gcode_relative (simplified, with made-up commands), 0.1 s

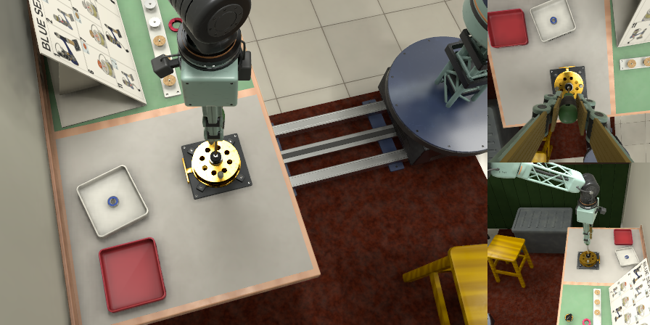R 963 283 207, 0 0 -100, -25 -97 0, 29. Camera 1052 715 1050, -13 -37 -92, -96 27 3

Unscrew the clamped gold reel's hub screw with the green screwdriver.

G91 G1 X0.1 Y0.0 Z0.0 A0.1 B0.0 C3.0 S0.0
